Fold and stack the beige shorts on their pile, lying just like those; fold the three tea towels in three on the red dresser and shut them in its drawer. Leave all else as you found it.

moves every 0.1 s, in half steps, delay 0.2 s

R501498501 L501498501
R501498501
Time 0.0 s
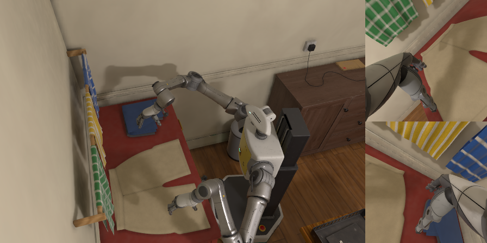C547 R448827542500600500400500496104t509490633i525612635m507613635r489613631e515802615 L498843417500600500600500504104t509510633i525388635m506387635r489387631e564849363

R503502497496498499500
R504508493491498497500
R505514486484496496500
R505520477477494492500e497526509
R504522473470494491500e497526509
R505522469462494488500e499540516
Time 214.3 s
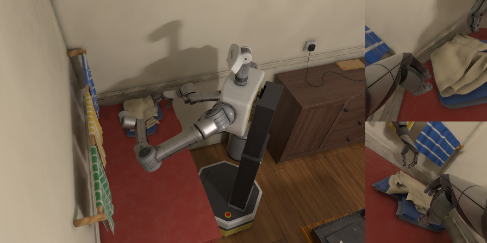C547 R461860617450587495414450491068t512509634i525594635m507593635r489594631e588856645 L409854572488596525537528411012t516464634i525436636m506436635r489435632e457796459

R512486511t500508500i500496500m500498500r500497500 L579502470513496504500t500501500i500499500m500499500r500499500
R512484511t500501500i500497500r500498500 L580506474514496505500t499504500i500496500m500496500r500496500
R512486511t500505500i500497500m500498500r500498500 L583508477514498505500t500501500i500499500m500499500r500499500
R510488513t500498500i500499500 L579510481513498504500t499505500i500496500m500495500r500495500
R510488513t500499500i500499500m500498500r500499500 L570514484510496504500t500501500i500499500m500499500r500499500
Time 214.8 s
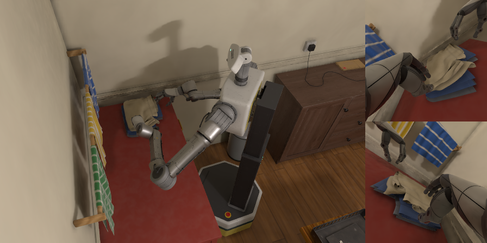C547 R464856619450587495414450491061t513514634i525590635m507591635r489591631e589854648 L430854564482591537538541417020t516467634i525431636m506432635r489431632e474812442

R509490511r500499500 L561516489509496503500t499504500i500496500m500496500r500496500
R507492510 L551514493509498503500t500501500i500499500m500499500r500499500
R506494508 L537510496t499504500i500496500m500496500r500496500
L523506497t499507500i500493500m500494500r500494500
L513504498501500501500t498510500i500490500m500490500r500490500
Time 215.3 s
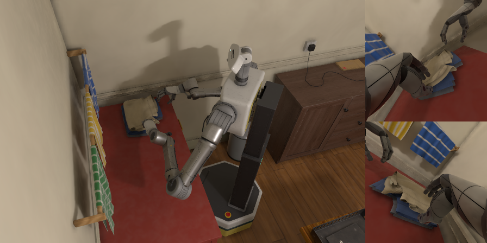C547 R465854622450587495414450491060t512513634i525589635m507589635r489590631e591853651 L445857561478587544538549422027t515471634i525428636m506428635r489427632e493826436

Lt498511500i500489500m500489500r500489500
R503498500 Lt498510500i500490500m500489500r500489500
Lm500493500
hold
hold
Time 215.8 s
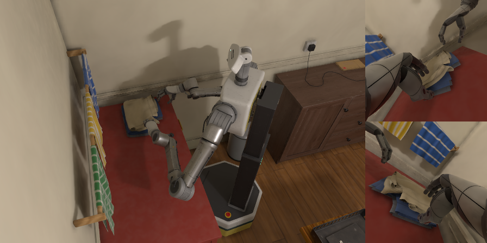C547 R466854622450587495414450491060t512513634i525589635m507589635r489590631e591852652 L447857561477586545538550422055t513485634i525414636m506413635r489413632e496829436

L501500501
hold
hold
L501498501
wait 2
R497498500499498499500i500499500e490492513 L507500504501500501500r500501500
R492498500500498497500t500501500m500499500r500499500e482488516 L514502508504500501500t500499500i500501500m500501500
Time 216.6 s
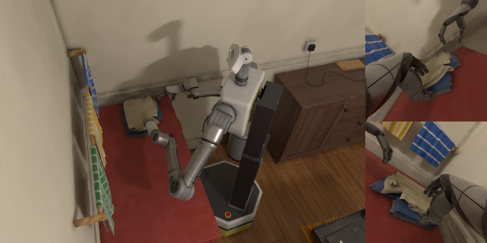C547 R466854622450587495414450491060t512513634i525589635m507589635r489590631e591852652 L447858561478587545538550422059t512487634i525412636m506411635r489411632e496829436

R482500502501498493500t500504500i500498500 L523504516507500504500
R475500501501498490500t500501500i500499500m500499500r500499500 L529506522511500505500t500498500i500502500m500502500r500502500
R468502502501498487500t500503500i500498500m500499500r500498500 L533510532514500508500t500497500m500501500
R465504502503498486500t500509499i500494500m500497500r500497500 L533512537517500508500t501490499i500505499m500503500r500503500
R465510505502496483500t500501500i500499500m500499500 L528514543517500508500t500498500i500502500
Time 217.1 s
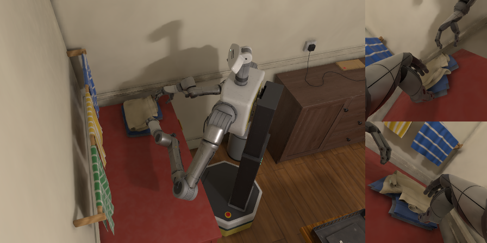C547 R462854622455589495412455489057t513515634i525588635m507588635r489589631e585850655 L451859564476583549537555425057t513486634i525413636m506412635r489412632e502836439

R466512506502496483500t500507500i500496500m500497500r500497500 L519516543519500510500t500494499i500504499m500503499r500502500
R468520508504496479500t500498500i500499500 L511520546519500510500t499503500i501500500m500501500
R472530509504496476500t500500501i500498500 L504522548519500510500i500501500m500501500r500501500
R478534509504496479500t500498500m500498500r500498500 L497516550517500508500i500499500
R486534506502496483500 L493512548514500505500t500501500
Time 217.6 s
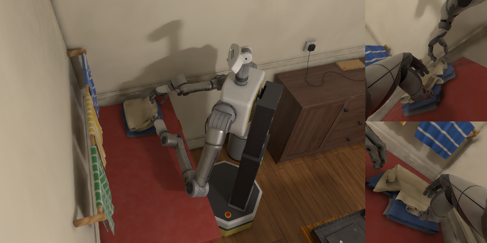C547 R453858624470595496406470485047t514521634i525583636m506585635r489585631e570843660 L456863576469572562532569435047t514479634i525417635m506416635r489415632e518852452

R492528503 L488506541
R497520503 L488500533
R500514500500500500500 L489498523
R501508499 L493498513
L496498504
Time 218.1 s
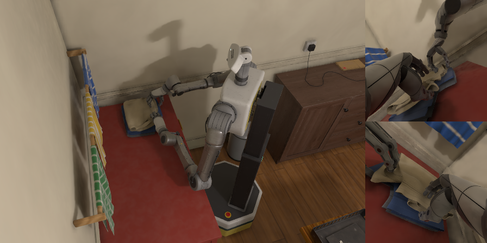C547 R449867626483598497403482482048t513519634i525583636m506583635r489583631e563839661 L453865588466565569529576442050t513482634i525416635m506416635r489415632e522859466

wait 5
L501498499
hold
hold
L496498504
L492496511
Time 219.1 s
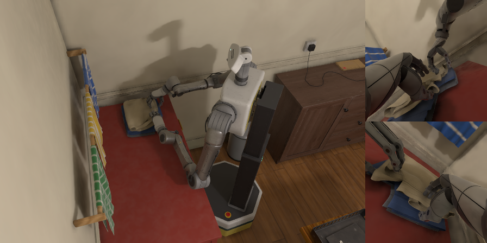C547 R449869626483598497403483482048t513519634i525583636m506583635r489583631e563840661 L452865590466565568529576442049t513482634i525416635m506416635r489415632e520859467

L490494513
L492494511t500499500i500501500m500501500r500502500
L494496506t500498500r500505500
L499500499t501488499i500506500m500503500r500506500
L500502494t500498500i500502500r500502500
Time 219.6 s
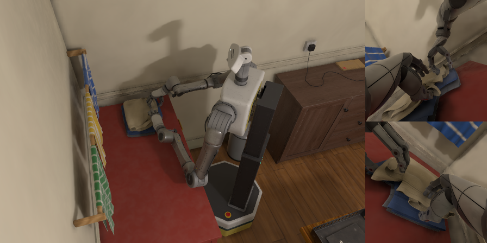C547 R449869626483598497403483482048t513519634i525583636m506583635r489583631e563840661 L450865593466565568529576442049t513481634i525417635m506416635r489416632e518859470

L500502494t500497500i500504500m500505500r500503500
L500502494t500499500i500504500m500505500r500504500
L500502494t500497500r500506500
L501502496i500504500m500505500r500505500
L501502496t500497500i500504500m500504500r500505500
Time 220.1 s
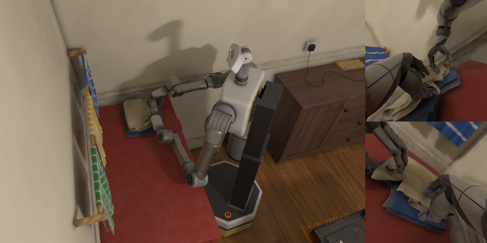C547 R449869625483598497403483482048t513519634i525583636m506583635r489583631e563840661 L449866592466565568529576442037t514475634i525423635m506422635r489423632e518859469

L500502494i500504500m500504500r500504500
Lt500497500i500504500m500505500r500504500
L498502496t500497500i500504500r500504500
L498502496t501496500i500504500m500505500r500505500
L500502494t501496500i500504500m500505500r500504500
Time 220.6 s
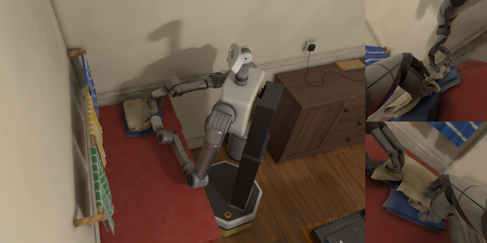C547 R449868625483598497403483482048t513519634i525583636m506583635r489583631e563840661 L449866591466565569529576442027t515472634i525429635m506429635r489430632e518858469

Lt501496500i500504500r500505500
L501500496t501494500i500504500m500505500r500504500
L500502494t500497500i500504500m500505500r500505500
Lt500497500i500504500m500505500r500506499
L500498497t500497500i500504500m500505500r500506499
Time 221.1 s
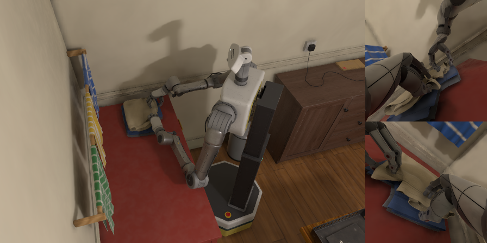C547 R449868626483598497403483482048t513519634i525583636m506583635r489583631e563840661 L448867590466565568529576442014t516465634i525435635m506436635r489437632e518858468

Li500504500m500505500r500506500
L500498500t501496500i500504500m500505500r500505500
Lt501496500i500505500m500505500r500505500
Li500505500m500505500
Lt501496500i500506500m500506499
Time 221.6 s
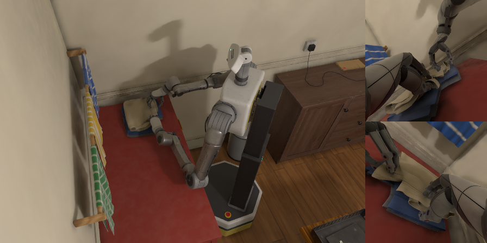C547 R449868625483598497403483482048t513519634i525583636m506583635r489583631e563840661 L448868589466565568529576442004t517462634i525441635m506443636r489446631e518858468

Lt501494500i500506499m500505499
Lt501495500i499506499
Lt502482494i497510496m499507496
Lt504467486i495518492m499512494
Lt506457477i493523488m499515491
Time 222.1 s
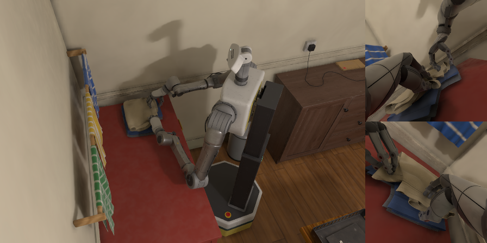C547 R449868625483598497403483482048t513519634i525583636m506583635r489583631e563840661 L448868589466565568529576442000t516462636i526445636m507446637r489448631e518858468

Lt506457478m499514492
Lt506457478
Lt506459478
Lt506459479
R501500499 L501496499t506459479
Lt506459479
R503502500 L503494497t506459479
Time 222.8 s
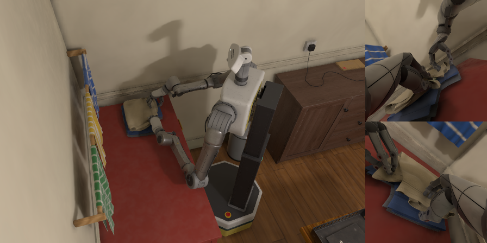C547 R449868626483598497403483482048t513519634i525583636m506583635r489583631e563840661 L448868589466565568529576442000t517459635i526446636m506447636r489448631e518858468

R503504500 L501490496t506459479
R503506500 L500488494t506459479
R501506499 L501488493t506459479
R503504500 L500488492t506459479
R504504498 L498488490t506459479
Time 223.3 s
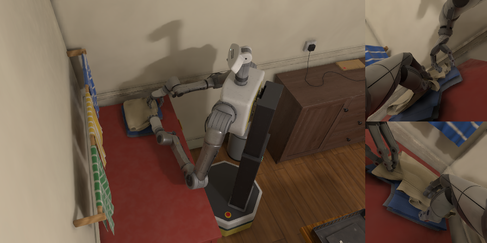C547 R449870626483598497403483482048t513519634i525583636m506583635r489583631e564840661 L448866589466565569529576442000t517459635i526446636m506446636r489448631e517858466

R506504500 L498488490t506459479
R506502500 L498488487t506459479
R510500501 L498490487t506459479
R513500501 L497490486t506459479
R514500503 L497490486t506459479
